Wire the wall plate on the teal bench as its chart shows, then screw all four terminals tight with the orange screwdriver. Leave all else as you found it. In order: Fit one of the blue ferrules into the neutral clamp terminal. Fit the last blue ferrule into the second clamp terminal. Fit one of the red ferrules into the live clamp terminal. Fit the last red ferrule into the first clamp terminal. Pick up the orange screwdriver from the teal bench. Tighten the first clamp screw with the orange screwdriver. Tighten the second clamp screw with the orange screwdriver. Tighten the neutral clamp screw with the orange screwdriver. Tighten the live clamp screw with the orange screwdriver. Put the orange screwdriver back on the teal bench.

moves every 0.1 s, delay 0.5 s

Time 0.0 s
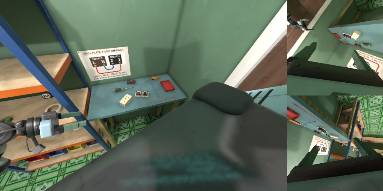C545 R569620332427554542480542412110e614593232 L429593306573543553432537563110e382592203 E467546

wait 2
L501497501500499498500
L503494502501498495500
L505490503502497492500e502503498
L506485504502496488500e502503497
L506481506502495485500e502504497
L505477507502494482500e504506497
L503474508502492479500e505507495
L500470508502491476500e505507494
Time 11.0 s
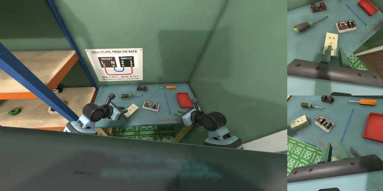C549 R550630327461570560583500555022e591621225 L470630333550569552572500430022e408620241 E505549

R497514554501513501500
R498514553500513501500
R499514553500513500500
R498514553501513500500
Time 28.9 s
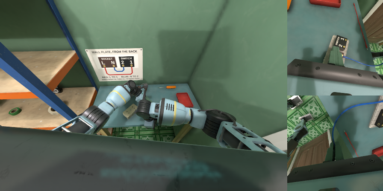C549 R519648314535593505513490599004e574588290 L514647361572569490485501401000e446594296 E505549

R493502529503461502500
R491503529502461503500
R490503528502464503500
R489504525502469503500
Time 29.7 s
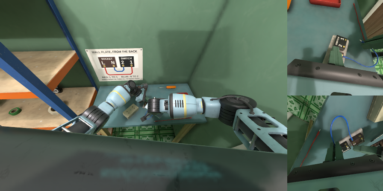C549 R517648337506591540415483550004e584573296 L514647361572569490485501401000e445594296 E505549

R500501501500500500500
hold
hold
R501502500499499501500
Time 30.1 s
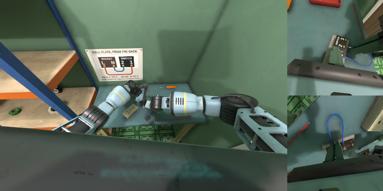C549 R513651344493591541406481527004e584572296 L514647361572569490485501401000e445594296 E505549

R502504501499498501500
R502508502
R501512501
R500509500
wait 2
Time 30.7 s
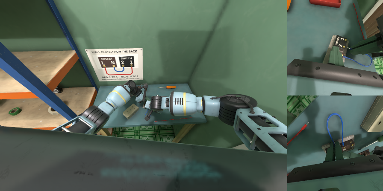C549 R513651344493591541406481526004e584572296 L514647361572569490485501401000e446594296 E505549

R500500502
R501500504501499500500
R501500504
R501500504
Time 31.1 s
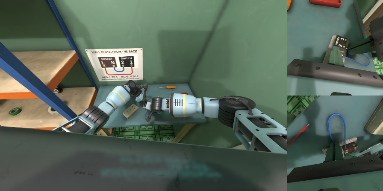C549 R513655344492591540405480525004e584574296 L514647361572569490485501401000e445594296 E505549

R501500505
R501500505
R501500504
R501500503
hold
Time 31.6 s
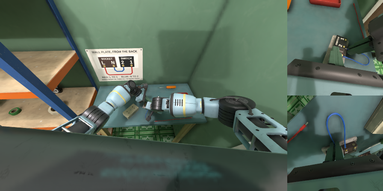C549 R513655345491591541405480524004e584574296 L514647361572569490485501401000e445594296 E505549

hold
R500500501
hold
hold
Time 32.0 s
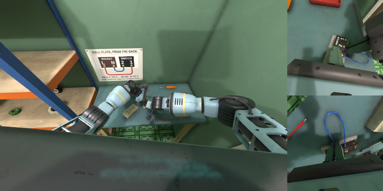C549 R514655347492591541405480525004e583574296 L514647361572569490485501401000e445594296 E505549

R500500501500500500510
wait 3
R500497499
R500490496
R500488496
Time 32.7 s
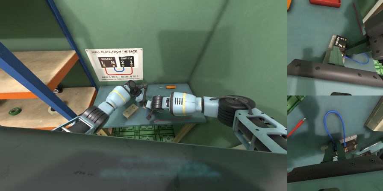C549 R514655347491591541405480525014e583574296 L514647361572569490485501401000e445594296 E505549

R500494497
R500499500
hold
hold
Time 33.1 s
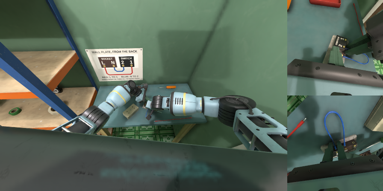C549 R514653347491591541405480525014e584573296 L514647361572569490485501401000e446594296 E505549

hold
Re502512494
Re504522489
Re503525487
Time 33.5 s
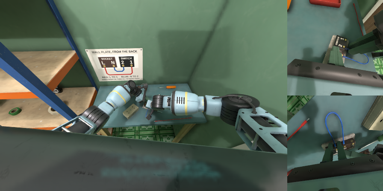C549 R514651346492591541405480525014e585572296 L514647361572569490485501401000e445594296 E505549

Re502524487
Re500524486
R500501500e499523486
R501501500e498520487
Re498512492
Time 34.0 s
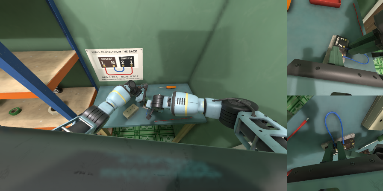C549 R514651346491591541405480525014e586576294 L514647361572569490485501401000e446594296 E505549

hold
hold
hold
hold
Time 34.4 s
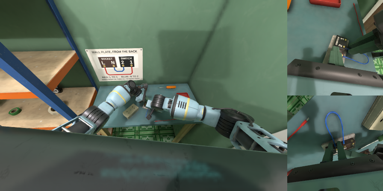C549 R514651346491591541405480525014e586587288 L514647361572569490485501401000e445594296 E505549

Re498509495
Re495516489
Re493519487
Re492518487
Re493516488
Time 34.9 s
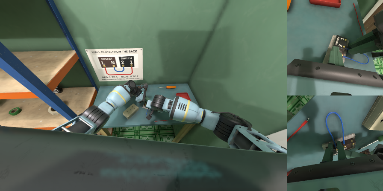C549 R514651346492591541405480525014e586590286 L514647361572569490485501401000e446594296 E505549

R500501500
hold
hold
R502496499495505504500
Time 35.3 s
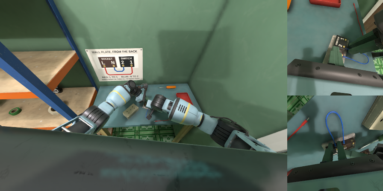C549 R514651346492591541405480525014e584595282 L514647361572569490485501401000e445594296 E505549

R503491497490510509503
R505491502486514513500
R507494507483517516505
R506496505482518517500
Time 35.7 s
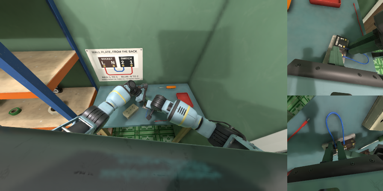C549 R514651345492591541405480525014e582599279 L514647361572569490485501401000e445594296 E505549

R504497499482517516500
R504499492482517516500
R504499486483517516500
R504500480483517516500
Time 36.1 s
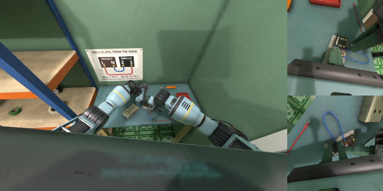C549 R516648346484595528414473544020e583599280 L514647361572569490485501401000e445594296 E505549

R502500476483517516503
R502502471482518516500
R501503469482517516500
R503504476483517515500
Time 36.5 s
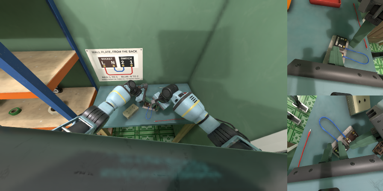C549 R518647344465593508437471572020e583599279 L514647361572569490485501401000e446594296 E505549

R503505486484516514500
R503507493487512512500
R502509496491508508500
R501506498495504504500
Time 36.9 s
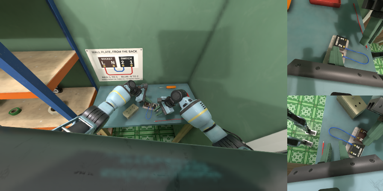C549 R519647332445583497466481592023e587605270 L514647361572569490485501401000e446594296 E505549

hold
hold
hold
R500500501e505497502
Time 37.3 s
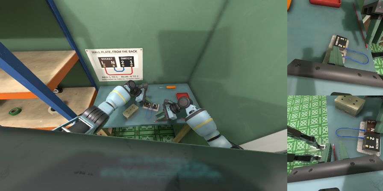C549 R520649327429570493488497599023e590611260 L514647361572569490485501401000e445594296 E505549

Re512493505
Re515490506
Re514490506
R500500501
hold
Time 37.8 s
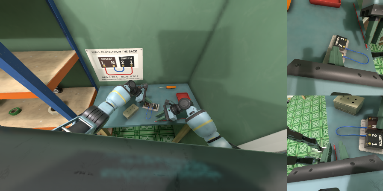C549 R520650326427568493491500600023e589612259 L514647361572569490485501401000e445594296 E505549

hold
hold
R500508498
R500516496
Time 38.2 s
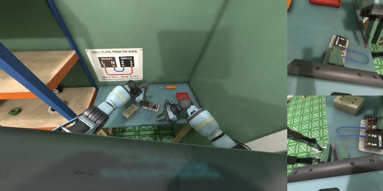C549 R520650326427568493490500600023e595608261 L514647361572569490485501401000e445594296 E505549

R500517496
R500512497500499500500
R500507498
hold
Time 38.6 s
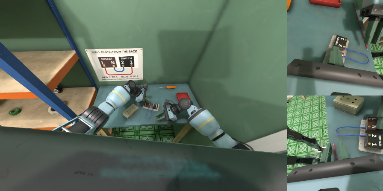C549 R520650326427568493490500600023e595608261 L514647361572569490485501401000e445594296 E505549

hold
R500502500500500500492
R500501500500499500478
hold
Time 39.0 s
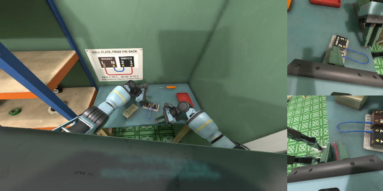C549 R520656324427568492489500599023e594609260 L514647361572569490485501401000e445594296 E505549

hold
hold
hold
hold
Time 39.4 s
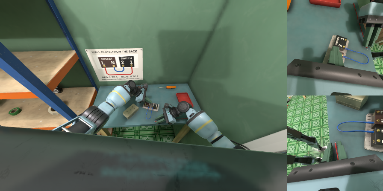C549 R520656324427568492489500599009e594609260 L514647361572569490485501401000e445594296 E505549

Re505495503
R500501501e511490507
Re514487510
Re514486511
Re513484511
Re512484511
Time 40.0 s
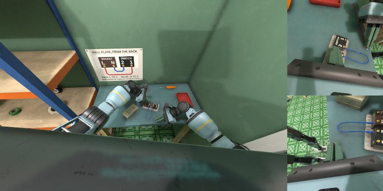C549 R520656324427568492488500599004e594609260 L514647361572569490485501401000e445594296 E505549

Re511484511
R499501500500500501500 L501501501500500500500
hold
hold
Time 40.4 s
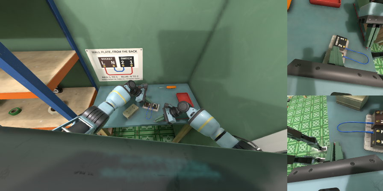C549 R520656324427568492488500599004e599604264 L514647361572569490485501401000e445594296 E505549

hold
hold
R500500501
Re494506496
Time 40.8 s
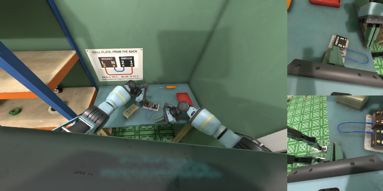C549 R520656324427568492488500599004e601602265 L514647361572569490485501401000e446594296 E505549

R500499501e488512492
Re486515490
R499501499e485514490
Re484514490
Re483513491
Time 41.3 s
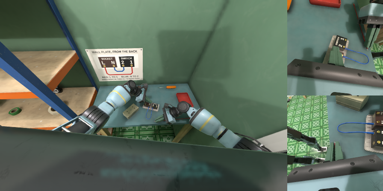C549 R520656324427567492488500599004e601602265 L514647361572569490485501401000e446594296 E505549

Re487510493
R500501499
hold
L500501500
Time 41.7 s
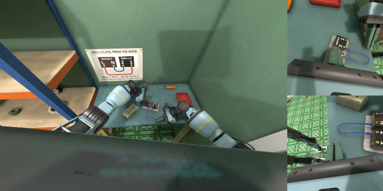C549 R519656324426567492488500599004e595608261 L514647361572569490485501401000e446594296 E505549

hold
hold
R500486501 L498487500500500499500
R499469501500501500500 L495477501499500498500
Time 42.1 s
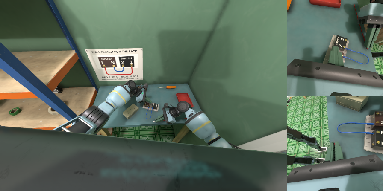C549 R519656324426567492489500599004e590612258 L514647361572569490485501401000e445594296 E505549

R495455504500506499500 L488487502498499494500
R489452506499512500500 L484505501498498491500
R481467512499520500500 L487510500498499493500
R475488518499527500500
R472502520500531500500e474516487
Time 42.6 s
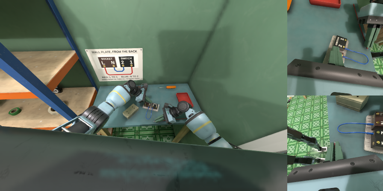C549 R519654324426567492489500599004e591611258 L514645360572568490485501401000e444595296 E505549

R472507520500533500500e466518485
R476508519500533500500e462517484
R481509517500532499500e460516484
R488509514500528499500e462513484
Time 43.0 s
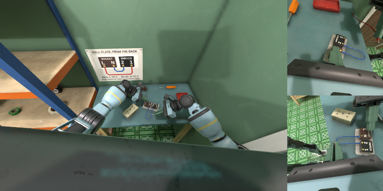C549 R515636327427568505507500600004e593610259 L508643361579561490487500401000e441596295 E505549

R493508510500522500500
R498505505500513500500
hold
hold
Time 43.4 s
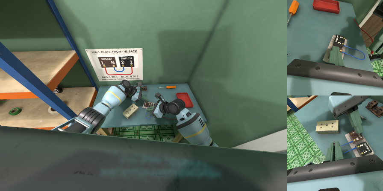C549 R503637336437568538552501586004e579617253 L509643362579561489487500401000e441596295 E505549

R500500500
hold
hold
L500501500
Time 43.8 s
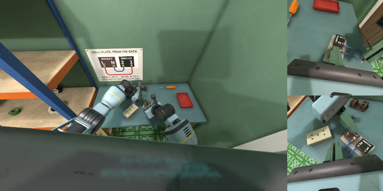C549 R500640340452568556576500565004e567621247 L509643361579561489487500401000e441596295 E505549

R499501500 L500502499
hold
hold
hold
